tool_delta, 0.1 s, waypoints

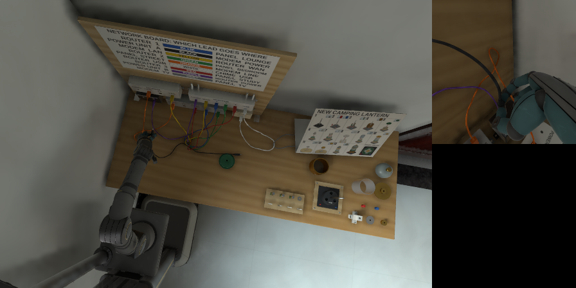R -293 1201 286, 45 67 60, -89 40 22, 1, tips 13 29 90, 18 48 92, 6 38 53. Base. Camera 1356, 1 98 19, 100 -1 0

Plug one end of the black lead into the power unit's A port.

R467541568500499500499t503508497i499491494m500499501 B500501500
